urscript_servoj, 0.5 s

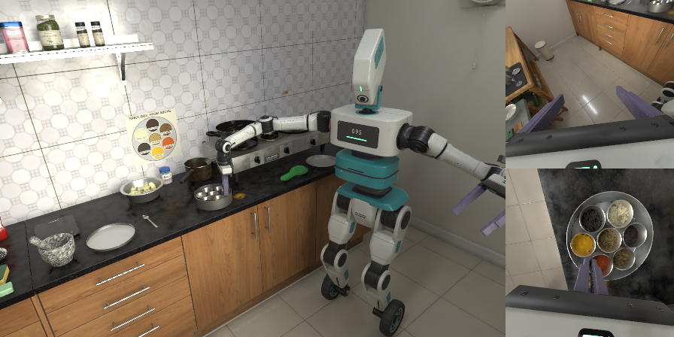R joints 85 58 -91 63 -93 83 31, 530 -505 59, 1 -6 -100, -43 -90 5, 5. L joints -35 56 75 102 105 -97 128, 333 528 232, 60 -42 -68, -63 -78 -8, 128. Torso joints 373. Base. Camera 1439 749 849, -61 -69 -40, -73 68 -6
servoj([1.4817, 1.0182, -1.5969, 1.1026, -1.6305, 1.4556, 0.5374]) # right
rq_move(245) # right
servoj([-0.6069, 0.9807, 1.3120, 1.7716, 1.8349, -1.6913, 2.2425]) # left
rq_move(0) # left
set_torso([0.373])
set_base([0.000, 0.000, 0.0000])

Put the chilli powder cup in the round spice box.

servoj([1.4547, 1.0124, -1.5994, 1.0935, -1.6314, 1.4253, 0.5353]) # right
rq_move(225) # right
set_base([0.000, 0.000, -0.0003])
